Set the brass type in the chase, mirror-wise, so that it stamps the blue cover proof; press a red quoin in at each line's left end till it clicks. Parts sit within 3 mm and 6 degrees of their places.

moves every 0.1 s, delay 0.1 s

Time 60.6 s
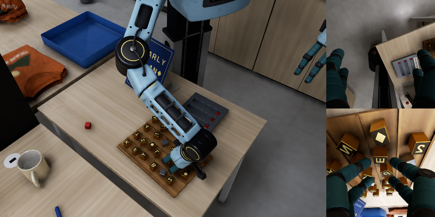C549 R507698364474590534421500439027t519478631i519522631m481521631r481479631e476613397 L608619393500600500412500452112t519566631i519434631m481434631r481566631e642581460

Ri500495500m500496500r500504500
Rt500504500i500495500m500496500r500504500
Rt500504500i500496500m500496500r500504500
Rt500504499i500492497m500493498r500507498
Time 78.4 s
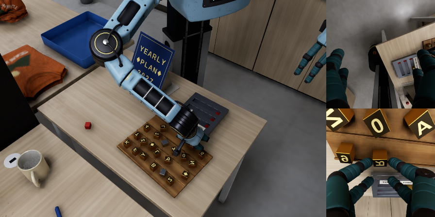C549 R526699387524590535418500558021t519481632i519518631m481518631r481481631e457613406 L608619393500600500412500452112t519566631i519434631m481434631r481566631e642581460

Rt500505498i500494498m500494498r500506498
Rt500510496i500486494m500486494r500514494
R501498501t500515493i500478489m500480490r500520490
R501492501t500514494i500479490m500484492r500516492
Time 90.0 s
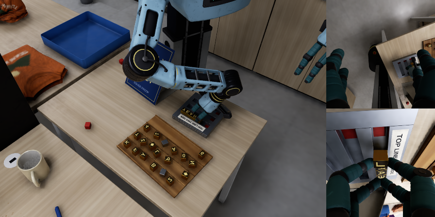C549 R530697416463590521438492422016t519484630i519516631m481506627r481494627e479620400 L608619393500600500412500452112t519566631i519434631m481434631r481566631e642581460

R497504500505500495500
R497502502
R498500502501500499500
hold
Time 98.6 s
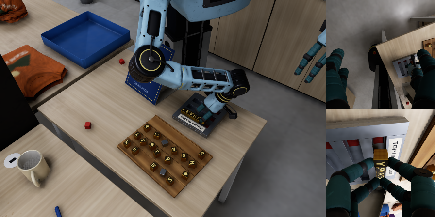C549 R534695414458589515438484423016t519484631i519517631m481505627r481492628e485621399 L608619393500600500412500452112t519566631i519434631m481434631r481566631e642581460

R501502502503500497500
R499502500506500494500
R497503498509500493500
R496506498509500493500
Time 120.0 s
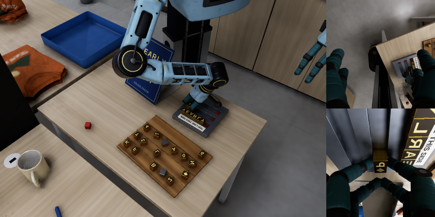C549 R525698432467591526437500422016t518484630i519516631m481506627r481495627e472624405 L608619393500600500412500452112t519566631i519434631m481434631r481566631e642581460

hold
R500500501t500508497i500486494m500493497r500507497
Rt500501499i500498499m500499499r500501499
R499501502t500498500i500502500m500502500r500498500
Rt500497500i500504500m500504500r500496500
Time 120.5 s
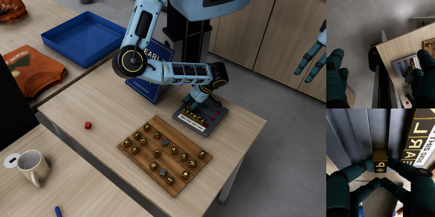C549 R525698432467591526437500422019t518482630i519517630m481507627r481493627e472624405 L608619393500600500412500452112t519566631i519434631m481434631r481566631e642581460

Rt500497500i500504500m500504500r500496500
R499500501
Rt500498500i500504500
Rt500498500i500504501
hold
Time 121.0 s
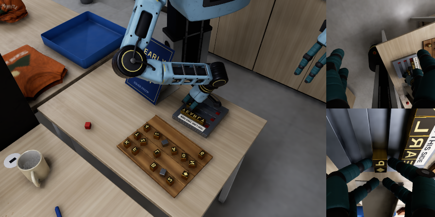C549 R525698433467591526437500422024t518479630i519519630m481511627r481490627e472624405 L608619393500600500412500452112t519566631i519434631m481434631r481566631e642581460

hold
Ri500504501
Rt500502500
R500498500
R500496500i500504501
R500492501t500501500i500504501
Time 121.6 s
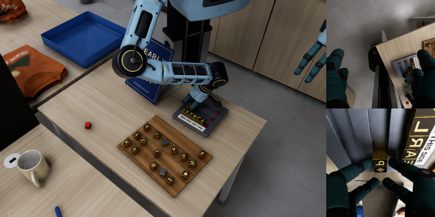C549 R525698432467591526437500422025t518480630i519521630m481511627r481489627e472624405 L608619393500600500412500452112t519566631i519434631m481434631r481566631e642581460

R500487501i500504501
R498484499i500502501
R495484494501501501500t500499500i500499500m500506502r500493502
R488486483501503501500t500499501m500509503r500491503
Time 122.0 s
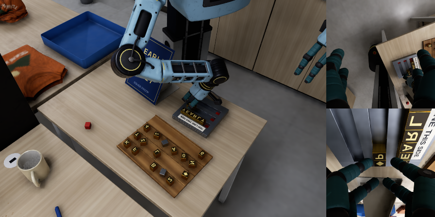C549 R525693432467591526437500422027t518480630i519524631m481512628r481489628e470622405 L608619393500600500412500452112t519566631i519434631m481434631r481566631e642581460

R479489468500505501500t500498501m500509503r500491503
R470493455500506500500m500507502r500493502
R464496447500507500500
R461498443500508500500
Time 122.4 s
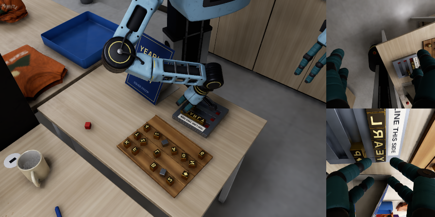C549 R516691419469591529432500426028t518478631i519522631m481520630r481480631e462615405 L608619393500600500412500452112t519566631i519434631m481434631r481566631e642581460

R460499441500508500500
R460499440499508500500
R460499440499508501500
R460500441499508501500
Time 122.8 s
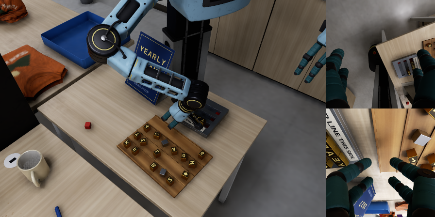C549 R503691399472590532426501433028t518478631i519522631m481521631r481479631e454608406 L608619393500600500412500452112t519566631i519434631m481434631r481566631e642581460

R461502442499508500500
R465505448499507500500
R473509460499505500500
R482510474499503501500
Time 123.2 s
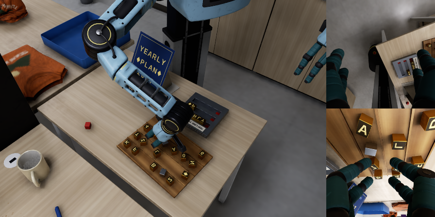C549 R492692382475590535420501440028t518478631i519522631m481521631r481479631e454606406 L608619393500600500412500452112t519566631i519434631m481434631r481566631e642581460

hold
R496504496
hold
R500500501
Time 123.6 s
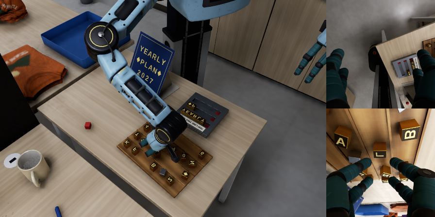C549 R489694378475590534419500441028t518478631i519522631m481521631r481479631e455607406 L608619393500600500412500452112t519566631i519434631m481434631r481566631e642581460

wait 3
R501499502
R502499502
hold
hold
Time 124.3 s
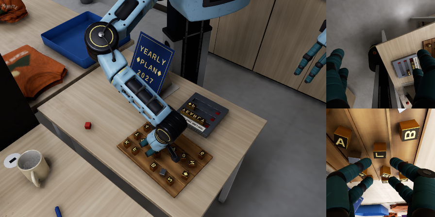C549 R489694378474590534420500441028t518478631i519522631m481521631r481479631e455607406 L608619393500600500412500452112t519566631i519434631m481434631r481566631e642581460

hold
R500505502500501499500
R500512503500502499500
R499515503
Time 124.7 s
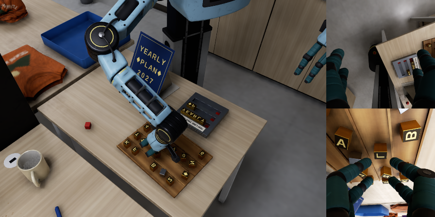C549 R490696378475591534419500441028t518478631i519522631m481521631r481479631e455608406 L608619393500600500412500452112t519566631i519434631m481434631r481566631e642581460

R499513502
R500508501
hold
hold
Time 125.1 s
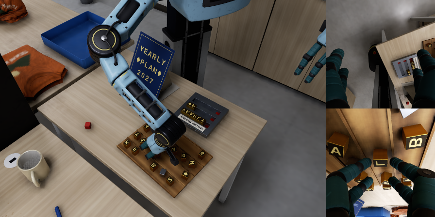C549 R489699378476591535419500442028t518478631i519522631m481521631r481479631e456609406 L608619393500600500412500452112t519566631i519434631m481434631r481566631e642581460

Rt500505500i500495500m500496500r500504500
hold
Rt500505500i500495500
Rt500505500i500495500m500496500r500504500
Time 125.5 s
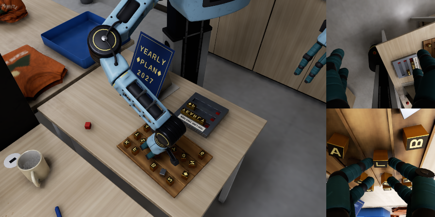C549 R489699379476591535419500442020t518482631i519519631m481518631r481482631e456609406 L608619393500600500412500452112t519566631i519434631m481434631r481566631e642581460

Rt501500500i500499500m500496501r500504501
Rt500501499i500498499m500500501r500501500
Rt500507497i500489496m500493497r500507497
Rt500513495i500481492m500485493r500515493
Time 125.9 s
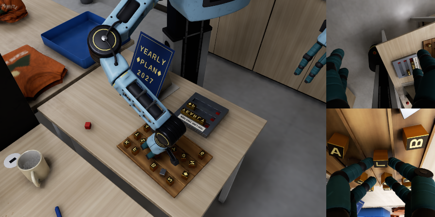C549 R489699379476591535419500442019t519483631i519518631m481515631r481485631e456609406 L608619393500600500412500452112t519566631i519434631m481434631r481566631e642581460

R500498501t500516494i500477490m500480490r500519491
R500491501i500477490m500485493
R501484502t500515494i500476489
R505478507500499501500
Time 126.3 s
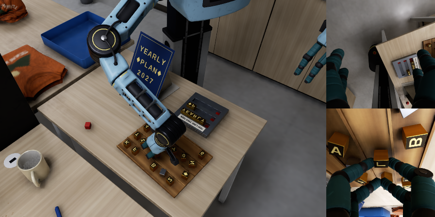C549 R489698379476591535419500442016t519485630i519517631m481506627r481494627e455608406 L608619393500600500412500452112t519566631i519434631m481434631r481566631e642581460

R511477514499498501500t500514495i500477490m500491496r500509496
R522480528499496502500
R532485541498494503500
R541491551498493504500t500513495i500478491m500492496r500508496
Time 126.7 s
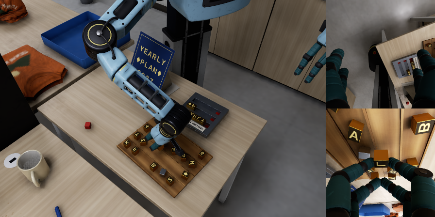C549 R495691386473591532421498439016t519485631i519517631m481506627r481494627e454606406 L608619393500600500412500452112t519566631i519434631m481434631r481566631e642581460

R544495555497492504500t500512495i500479491m500493496
R546498557497492504500i500480492m500494497r500506497
R546499558497491503500t500511496e528520490
R546499558497491503500i500481492e534524490
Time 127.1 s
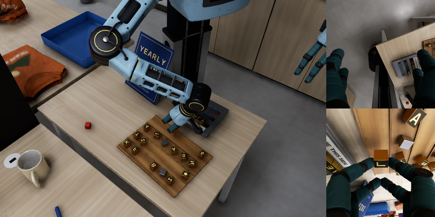C549 R510690403466590526427492432016t519485631i519517631m481506627r481494627e459612405 L608619393500600500412500452112t519566631i519434631m481434631r481566631e642581460

R546499557497492503500
R546500557497492503500m500494498
R543501554497492503500m500495498r500505498
R535502544498494502500
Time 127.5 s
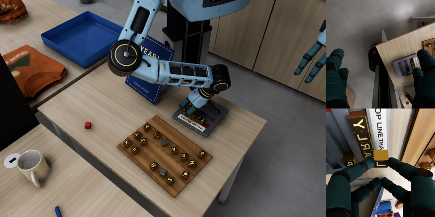C549 R526691423459590518436486425016t519485631i519517631m481506627r481494627e473621402 L608619393500600500412500452112t519566631i519434631m481434631r481566631e642581460

R525502532498496501500
R514502518
R506501509500499500500
hold
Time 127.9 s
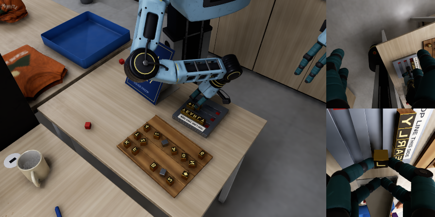C549 R531691429458590515438484423016t519485631i519517631m481506627r481494627e481626403 L608619393500600500412500452112t519566631i519434631m481434631r481566631e642581460

hold
Ri501482493
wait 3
R499500501
hold
R499500501
hold
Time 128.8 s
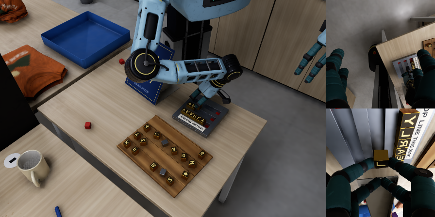C549 R531692429458589516438485423016t519485631i519517631m481506627r481494627e481626403 L608619393500600500412500452112t519566631i519434631m481434631r481566631e642581460

hold
R499506502
R498511503
R498513504
R499511503
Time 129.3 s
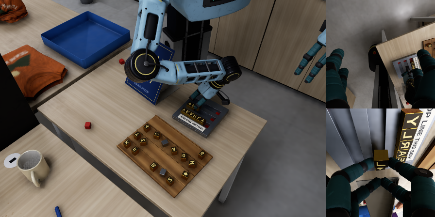C549 R530694430458589516438485423016t519485631i519517631m481506627r481494627e481627404 L608619393500600500412500452112t519566631i519434631m481434631r481566631e642581460

R500507502500499499500
R501504502501500498500
R500502501504500496500
R498502499508500493500t500510497i501482493
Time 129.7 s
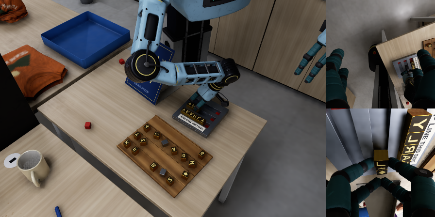C549 R530696430460590517438487423016t519485631i519517631m481506627r481494627e481627404 L608619393500600500412500452112t519566631i519434631m481434631r481566631e642581460

R496504498509500492500i501481493
R496505498508500493500i501481493
R496504500505500495500t500510496i501482493m500496498r500504498
R497502501i501483493
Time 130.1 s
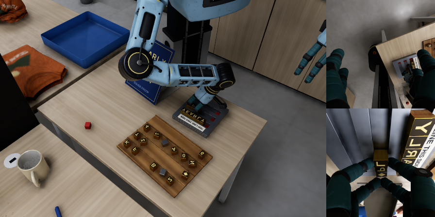C549 R529698430467591526437499422016t519484631i519517631m481506627r481494627e476625404 L608619393500600500412500452112t519566631i519434631m481434631r481566631e642581460

R498501502501500499500i501484494m500497499r500503499
Rt500509497i501485494m500498499r500502499
Rt500510497i501484494m500497499r500503499
Ri502483493m500496498r500504498
Rt500510496i502483493
Ri502484493
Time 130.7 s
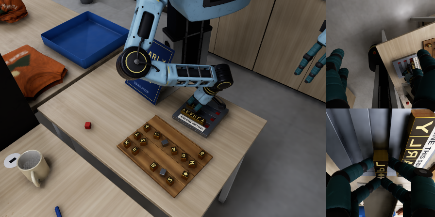C549 R529698430468591526437500422016t519484631i519517631m481506627r481494627e475625404 L608619393500600500412500452112t519566631i519434631m481434631r481566631e642581460

R500499501500500500500i502484493
Ri502484494
Ri502484494
Ri502484494
R500500501t500506498i501490497m500498499r500502499
Rt500501500i500498500m500499500r500501500
R499501501500500501500t500498500i500502500m500502500r500498500
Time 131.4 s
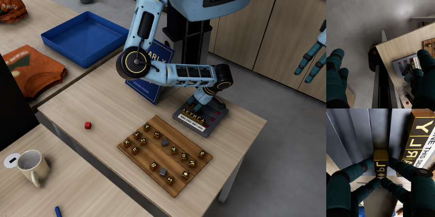C549 R529698430468591526437500422017t519484631i519517631m481507628r481493628e475625404 L608619393500600500412500452112t519566631i519434631m481434631r481566631e642581460

Rt500496500i500504500m500504500r500496500
R499501501t500495500i500506500m500508501r500492501
Rt500495500i500507500m500510502r500490502
Rt500495500i500507500m500510503r500490503
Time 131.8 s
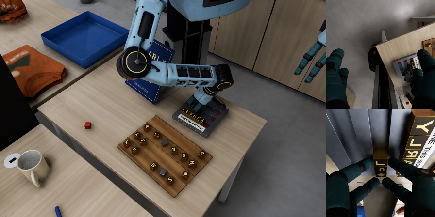C549 R529698430467591526437500422024t519480631i519520631m481513628r481487628e475625404 L608619393500600500412500452112t519566631i519434631m481434631r481566631e642581460

Rt500495500i500506500m500508502r500492502
Ri500506501
Ri500507501m500503501r500496501
Rm500502501
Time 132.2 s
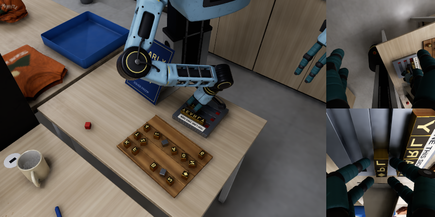C549 R529698430467591526437500422030t519476631i519522630m481521631r481479631e475625404 L608619393500600500412500452112t519566631i519434631m481434631r481566631e642581460

Rt500499501
R499498500i500507501
R499496500t500500501i500508502
R499492500t500501500
R499487500t500503500
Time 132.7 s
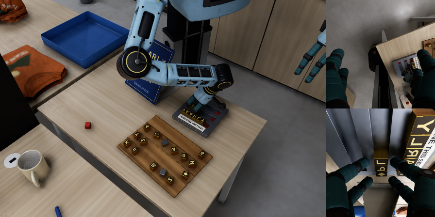C549 R529697430467591526437500422032t519475632i519524631m481522631r481478631e475625404 L608619393500600500412500452112t519566631i519434631m481434631r481566631e642581460

R498484498500499500500
R495484492500496500500
R489486481500490500500i500498500
R481490464500482500500i500494499
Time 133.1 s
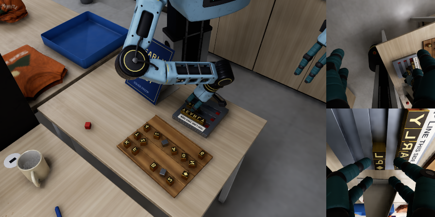C549 R528693428467591525439500421035t519478631i519529632m481522631r481478631e473622403 L608619393500600500412500452112t519566631i519434631m481434631r481566631e642581460

R474493449500474500500i500493499
R468496438500470500500
R466498433500467501500
R465499431500467501500
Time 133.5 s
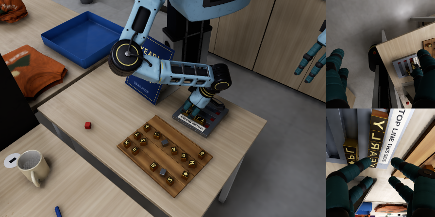C549 R519691411461591516464501407029t519478631i519523631m481522631r481478631e468615401 L608619393500600500412500452112t519566631i519434631m481434631r481566631e642581460

R466500432499466501500
R467502433499467500500
R470504439499470500500
R476509453499476500500
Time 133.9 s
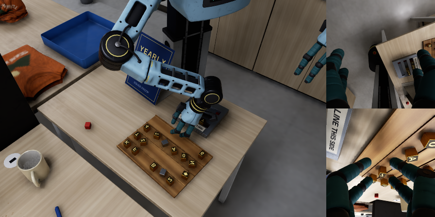C549 R508691389458591501500501400028t519478631i519522631m481522631r481478631e462609401 L608619393500600500412500452112t519566631i519434631m481434631r481566631e642581460

R484510468499483500500
R492508484
hold
hold
